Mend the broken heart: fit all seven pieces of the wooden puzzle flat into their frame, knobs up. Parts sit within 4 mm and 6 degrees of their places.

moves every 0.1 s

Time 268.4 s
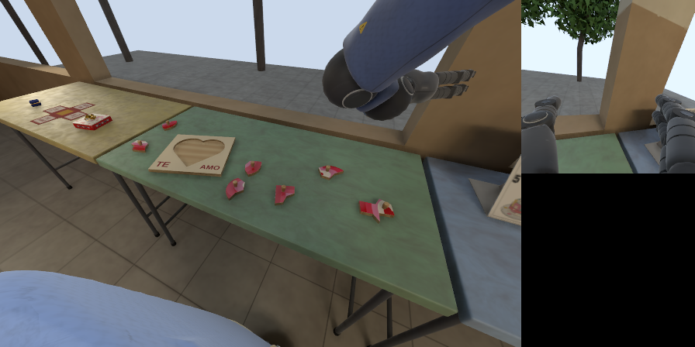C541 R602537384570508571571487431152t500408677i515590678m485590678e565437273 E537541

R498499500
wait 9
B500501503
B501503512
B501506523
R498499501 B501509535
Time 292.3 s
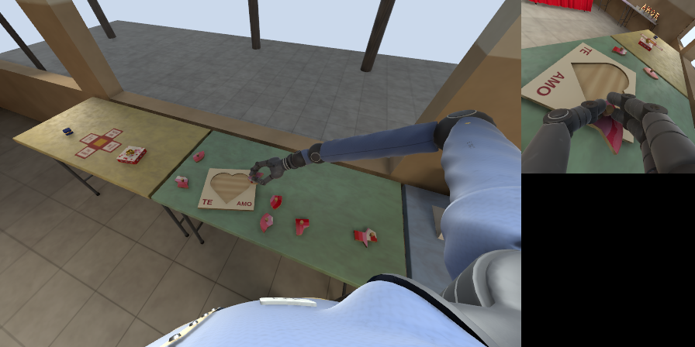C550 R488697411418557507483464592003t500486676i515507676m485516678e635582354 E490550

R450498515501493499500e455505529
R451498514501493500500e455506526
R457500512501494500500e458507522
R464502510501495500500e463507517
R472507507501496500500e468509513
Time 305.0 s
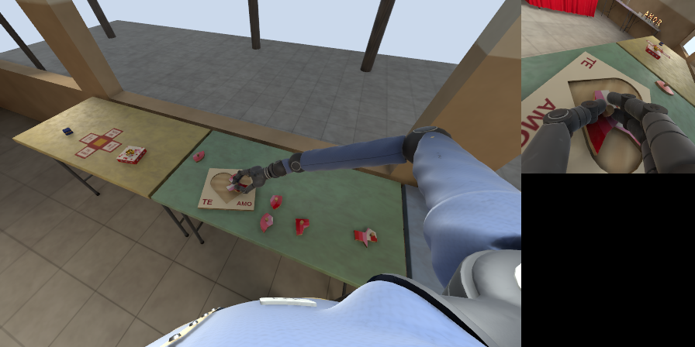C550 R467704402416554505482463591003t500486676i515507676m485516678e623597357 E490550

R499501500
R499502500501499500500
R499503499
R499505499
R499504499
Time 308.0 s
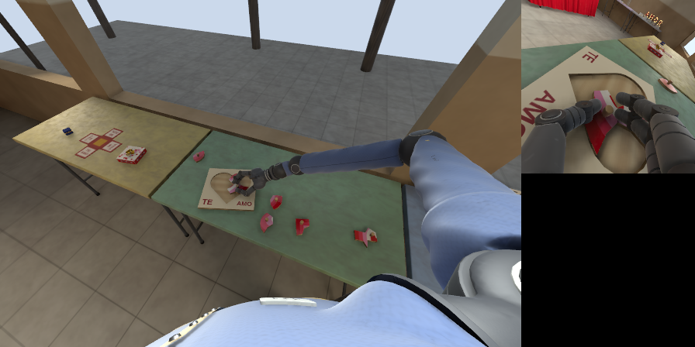C550 R468709402416554505481462591022t500477676i515522678m485522678e622600357 E490550

R499496498t500495501
R500492498t500495502
R501484497t500497501e505490501
R503478495t500502500
R509476488500501499500
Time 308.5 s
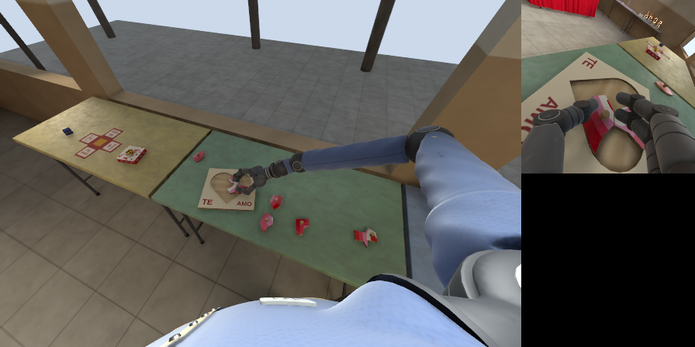C550 R469703401416554505481462591026t500474677i515522678m485522678e624597357 E490550

R517480477499501499500
R525486468499501499500e530488484
R530492462499501499500t500501500e533489480
R532496460498501499500e534493476
R533499458498501499500e534494474
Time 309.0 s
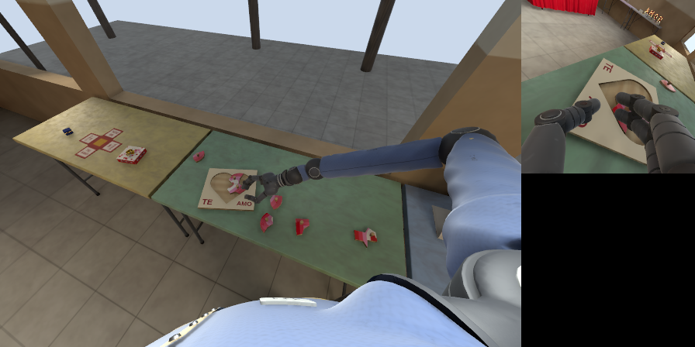C550 R484698383417556506483465592024t500476677i515522678m485522678e640591347 E490550

R533500459498501498500e533493473
R532500459e531494472
R531500461499501499500e529492473
R529500463498501499500
R523498470
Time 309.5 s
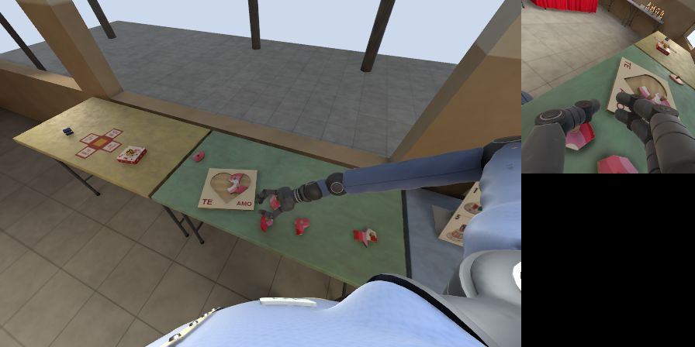C550 R500698363419558507485468593024t500476677i515522678m485522678e656587333 E490550

R518499476499500499500
R512500484
R507499489
hold
R500499498
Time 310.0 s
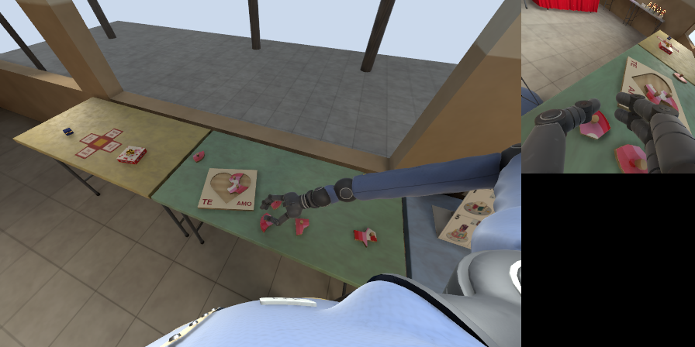C550 R505698357419559507485468594024t500476677i515522678m485522678e662585327 E490550

hold
R499499499500501500500
hold
hold
R500507496
R501515494
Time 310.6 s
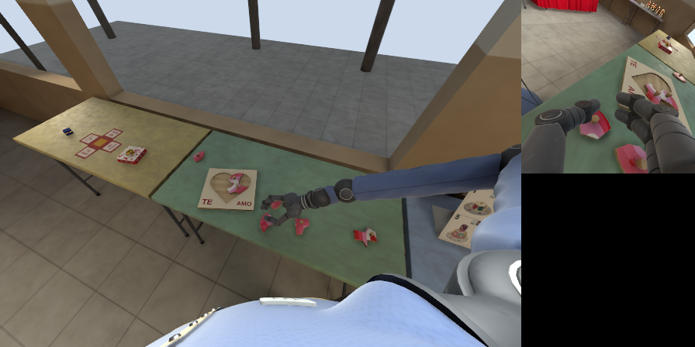C550 R505699356419559507485468594024t500476677i515522678m485522678e662586327 E490550

R501521494
R501523495e494510503
R500520497
R500515499t500505500i500496500m500497500
R499509498500500499500i500495500m500496500
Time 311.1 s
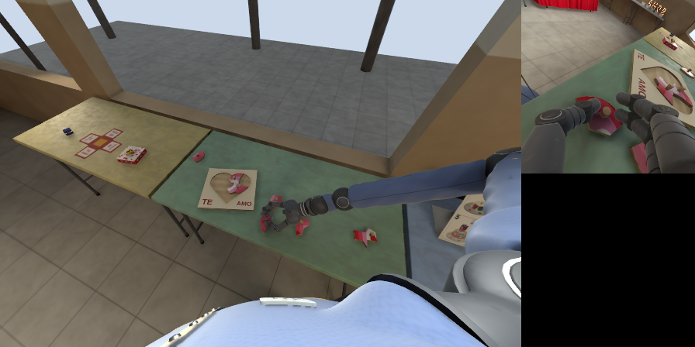C550 R506710355419559507485468594023t500477677i515522678m485522678e659592328 E490550

R500504499t500506500i500495500
Rt500506500i500495500m500496500
Rt500505500i500495500m500496500
R499499499t500505500i500495500m500496500
Rt500501500i500495500m500499500
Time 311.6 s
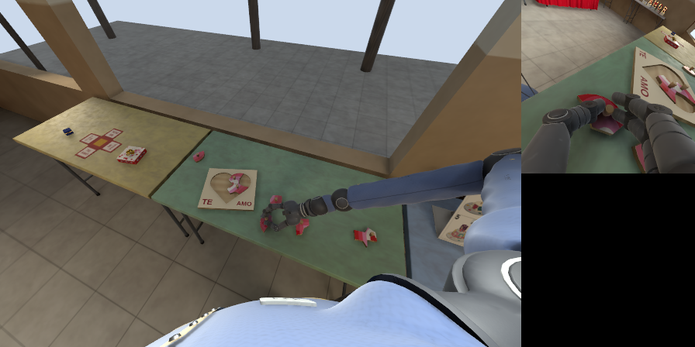C550 R506711355420559507485468594009t500484677i515514678m485517678e658592328 E490550

Ri500495500m500501500
Ri500495500
Rt500502499i500499500m500499500
Rt500505498i500498499m500496499
Rt500508497i500497498m500493498
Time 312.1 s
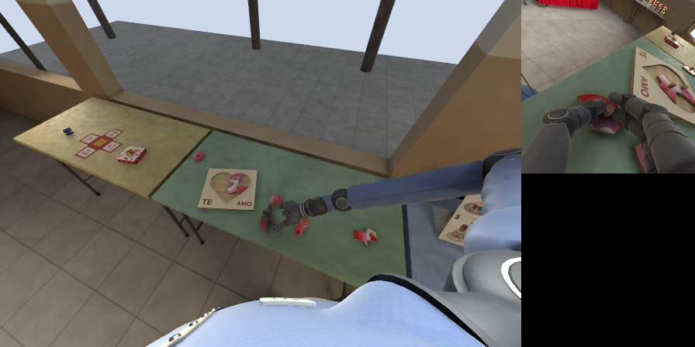C550 R506711355420559507485468594006t500485677i515509678m485518678e658592328 E490550

R499498499t500510496i500495497m500492497
R499496499t500508497
R499492499m500491497
R499485499
R500478499
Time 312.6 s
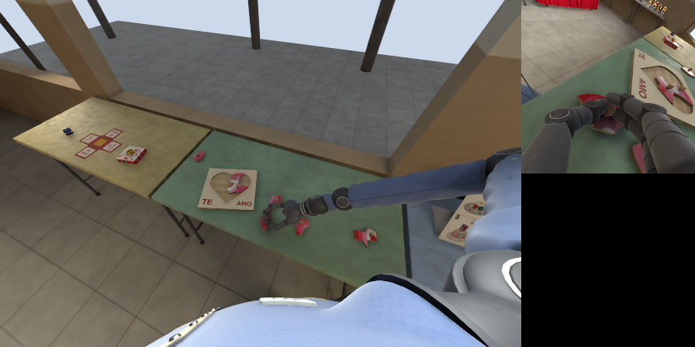C550 R506708355420559507485468594001t500488676i515505675m485518678e659591327 E490550

R499475498
R499475499e507486497
R499480499e505487499
R499488499e504493498
R499494499
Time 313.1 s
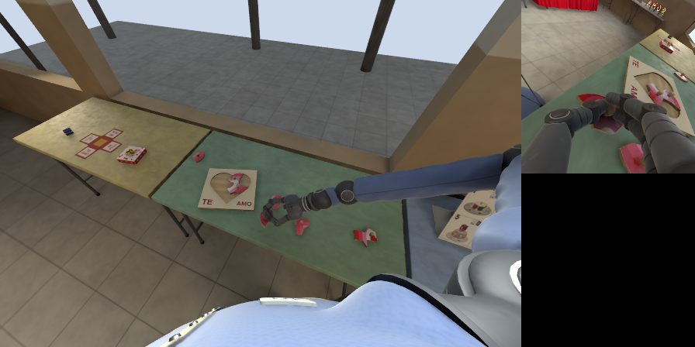C550 R506698355420559507485468594001t500488676i515505675m485518678e662585326 E490550

R499497499
hold
hold
R495499503500502500500
R490499508500505500500t500504498i500501500m500492497
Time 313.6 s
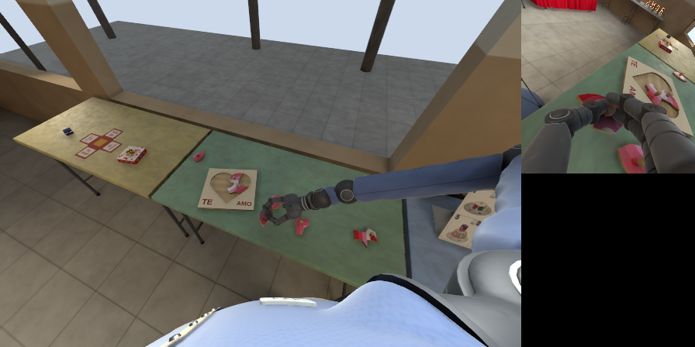C550 R505698356420559509487469594001t500488676i515505675m485518678e662585326 E490550

R482498516500510500500t500504499i500501501
R476498523501514500500t500503499m500493498
R470499528501518500500i500501501e481519515
R467499530501519500500m500492497e474522519
R466498531502520500500i500501500e472523520
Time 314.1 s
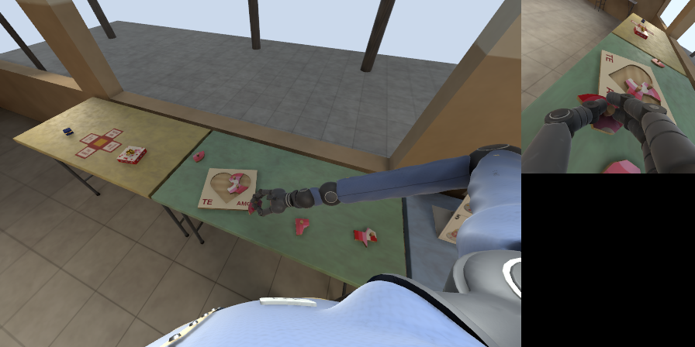C550 R491698371425559531513468594002t500487676i515506676m485518678e653594333 E490550

R466498532502520500500
R466498532501520500500
R466499533501521499500m500493498
R466499533502521499500e457528521
R465498533502520499500t500503499e453526522
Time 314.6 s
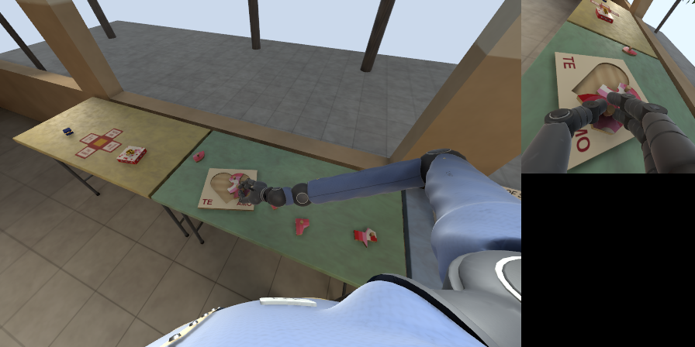C550 R474698389442559556545466583002t500487676i515507676m485518678e634608345 E490550

R465499532501520499500e451526520
R465499532501521499500e448527518
R465498533501521499500e445526516
R465498533501520499500e443526514
R466498533501520499500e442526510
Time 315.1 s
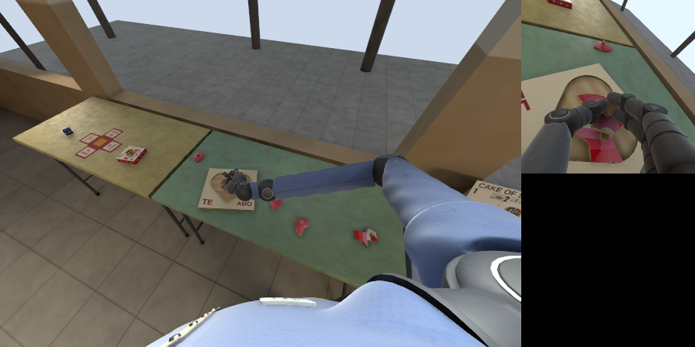C550 R457698408466559573571465562003t500487677i515507676m485517678e606621354 E490550

R467499532501520499500e441526507
R470500529501518499500e444521505
R474504524501515499500
R480507518501511499500
R486511513501508499500
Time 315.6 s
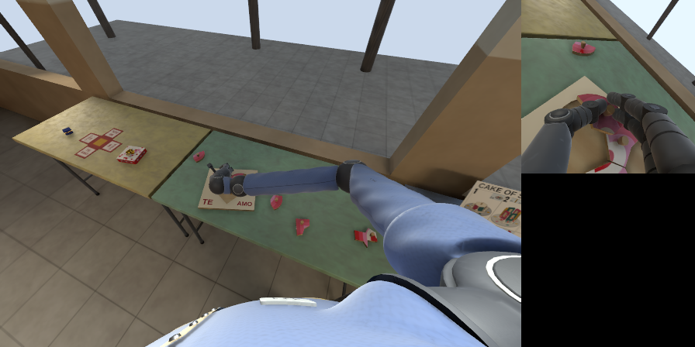C550 R445701422487559580584464541003t500487677i515507676m485517678e580632356 E490550

R493512507501505500500
R496511502
R499507500
R499504499
hold
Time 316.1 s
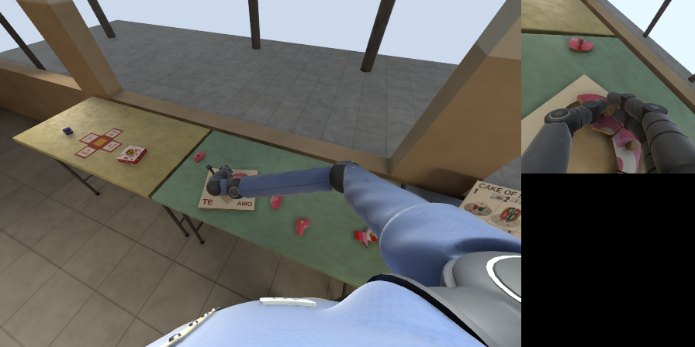C550 R443706423489558580585464538003t500487677i515507676m485517678e574633357 E490550

hold
hold
R500500498501502499500
R501501497502504499500
R500501498
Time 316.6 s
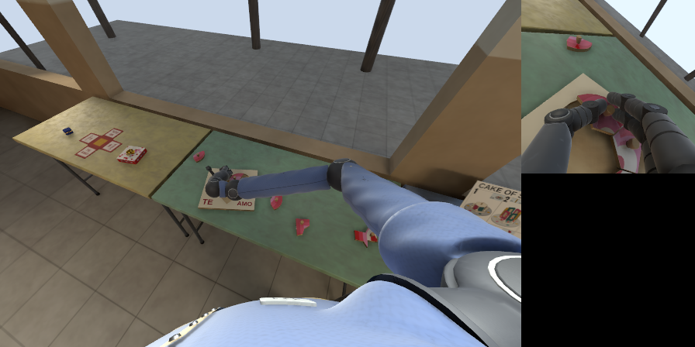C550 R444706423492557582586462534003t500487677i515507676m485517678e572632358 E490550

R499502499
R500503499
R500503498
R501502498e500508495
R502501499e501509494
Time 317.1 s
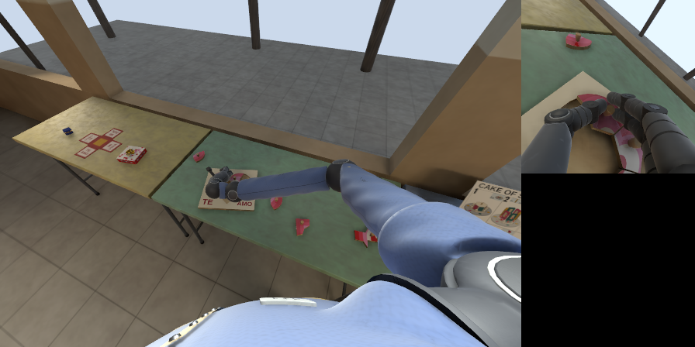C550 R444708423493557582586462534003t500487677i515507676m485517678e572632358 E490550

R502502499
R500502500
R499503501500501500500
R499502502
R499501501
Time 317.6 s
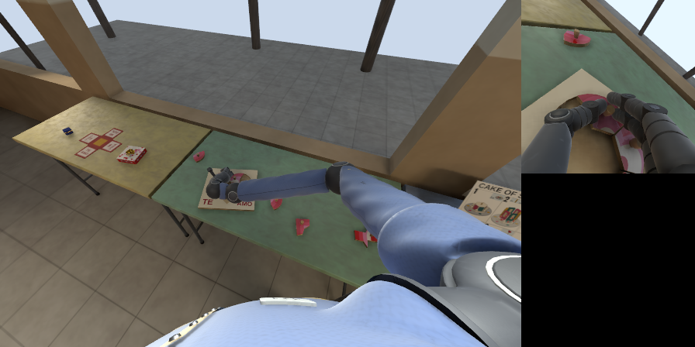C550 R445710424494557582586462533003t500487677i515507676m485517678e572634356 E490550

R499500499
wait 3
Rt500502499m500496498
Rt500499500m500499500
Rt500498500i500502500m500502500
Rt500497500i500503500m500503500
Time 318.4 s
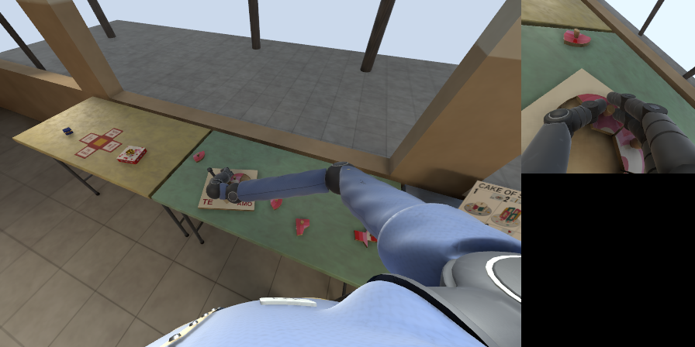C550 R445710424493557582586462533004t500486677i515507676m485518679e571634356 E490550

Rt500496500i500505500m500504500
Rt500491500i500511501m500507500
Rt500489500i500512501m500505500
Rt500489500m500501499
Rt500490501i500506501
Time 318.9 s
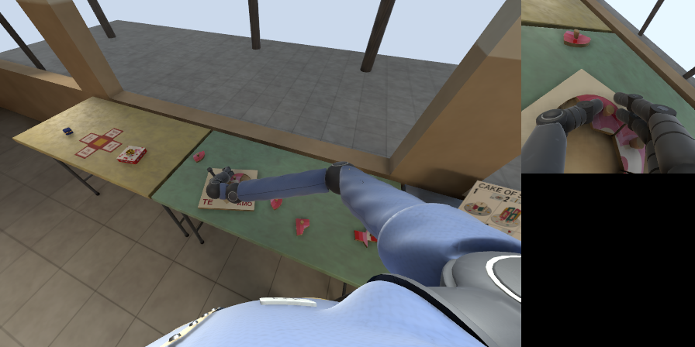C550 R445710424493557582586462533020t500479675i515519677m485524678e571634356 E490550

Rt500491502m500498500
Rt500492502
hold
R499499499t500492503
R499496499
R499490499
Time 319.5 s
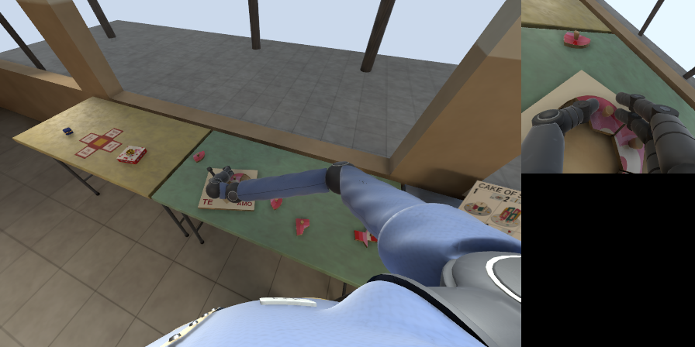C550 R445709424493557582586463533028t500472677i515522678m485522678e572634356 E490550

R499483500
R495478505500498500500t500503500
R489477510501495500500t500506499
R481481518501491500500e501501499
R472487526501487501500t500504499e497503498
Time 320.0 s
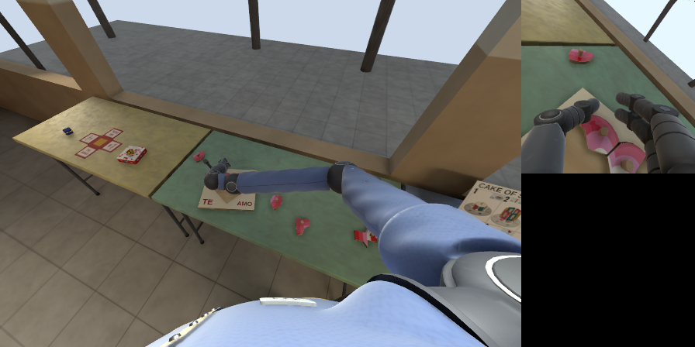C550 R438699430486557581583462541025t500475677i515522678m485522678e573634357 E490550

R467494530501484502500e494504498
R466497532501483502500e491502501
R465498533500483502500e487497504
R464498534500483502500e483493507
R464499534500482502500e480490509
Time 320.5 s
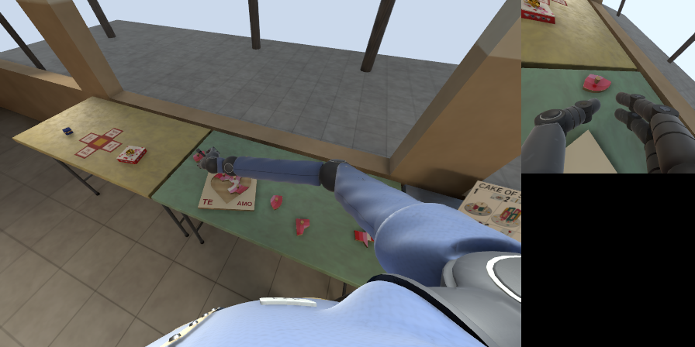C550 R420698448461555574569464563024t500476677i515522678m485522678e566632358 E490550

R465499534500482502500e476487510
R466498532500483503500e472485511
R468498530500484502500e470485510
R473498526500486502500e469486510
R478498521500489501500
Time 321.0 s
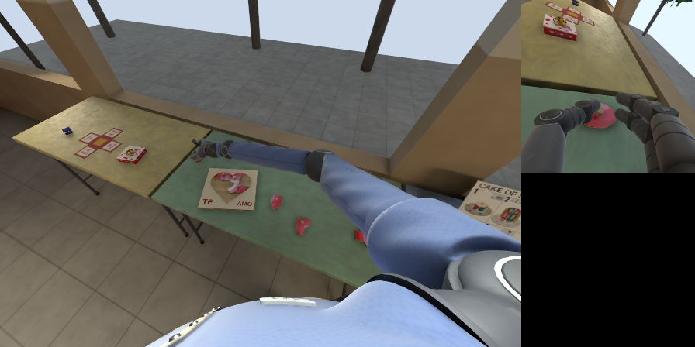C550 R403698464441554560550466580024t500476677i515522678m485522678e552625363 E490550

R484498515500492501500
R489498508500495501500
R494498505500497500500
hold
R499498500500500500500
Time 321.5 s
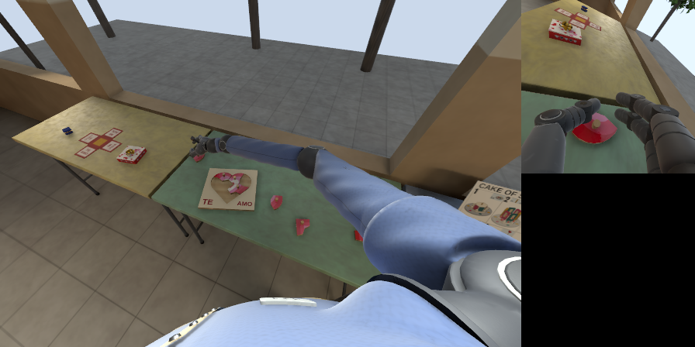C550 R399698468436553555545467583024t500476677i515522678m485522678e546622365 E490550

R500499499
hold
R500503498500501500500
R501510496500503500500
R502518494500503500500e493510493
R502523495500503500500e490511493
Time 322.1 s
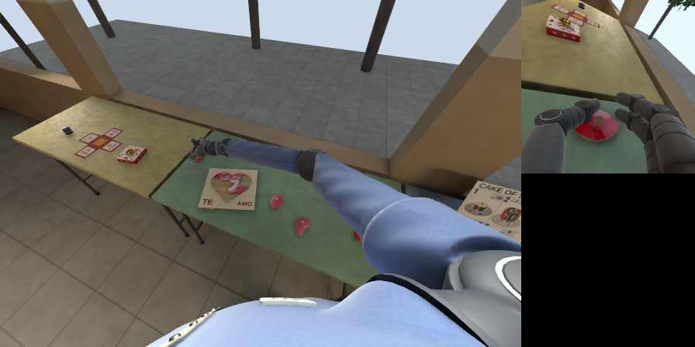C550 R400703467438553557547467582024t500476677i515522678m485522678e545625363 E490550

R501523497e489510493
R500518497e488508494
R499510499501500500500t500505500i500496500m500494500e490505495
R499506499e492503497
R500504498t500505500i500496500
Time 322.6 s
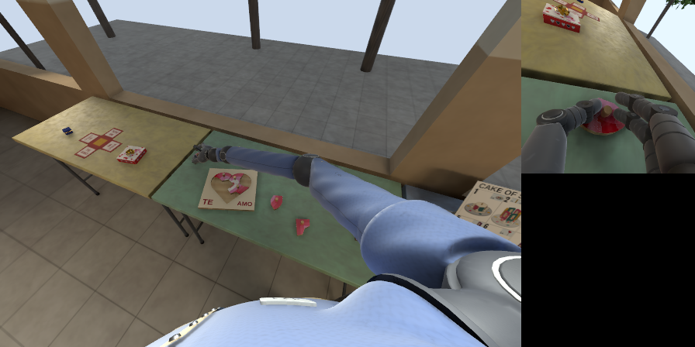C550 R400711466438553558548467581018t500479677i515520678m485519678e542629361 E490550

Rt500505500i500496500m500494500
Rt500505500i500496500m500494500
Rt500505500i500496500m500494500
Rt500500499i500496500m500499499
Rt500499499i500496500
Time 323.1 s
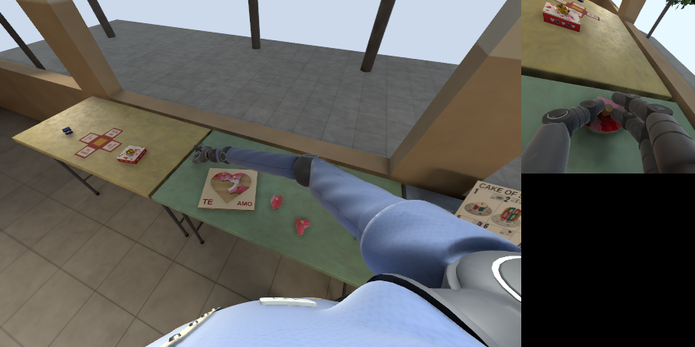C550 R400712466439553558548467581009t500483677i515514678m485515679e542629361 E490550

Ri500496500
Ri500496500
Ri500496500
Ri500499500
R499497499t500503499i500499499m500497499
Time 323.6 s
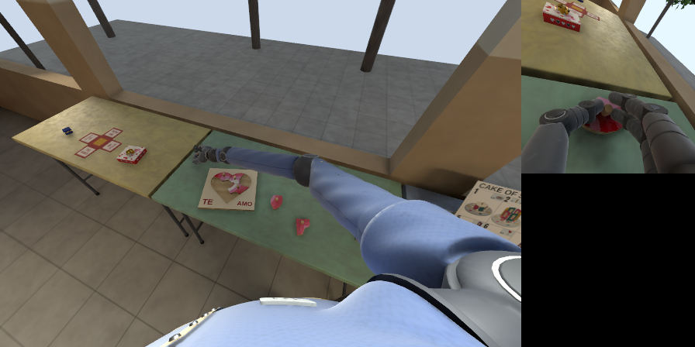C550 R400712466439553558548467581008t500482676i515509678m485515678e542629360 E490550

R499494499t500507498i500497498m500495498
R499487499t500509497i500495498m500493498
R500481499m500493497
R500476499m500492497
R499474499m500490497e505489507
